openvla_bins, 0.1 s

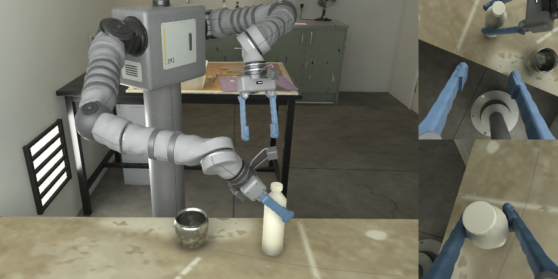R 185 179 970, 67 57 48, 30 39 -87, 49. L 141 -16 1039, 8 99 7, -98 9 -20, 68. Camera 681, 0 -92 -40

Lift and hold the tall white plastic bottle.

128 128 128 128 128 128 167 128 128 128 128 128 128 141
